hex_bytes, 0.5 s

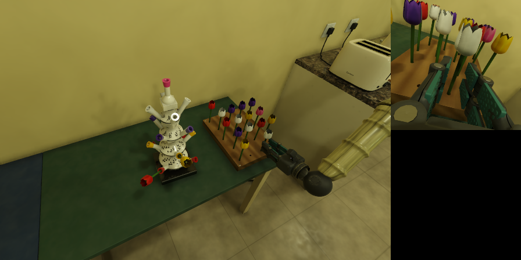R 337 642 523, -44 21 87, 89 -2 45, 26. Base. Camera 706, 2 72 69, 100 -3 0

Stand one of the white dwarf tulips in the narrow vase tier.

8057FD932800800800C48800800800
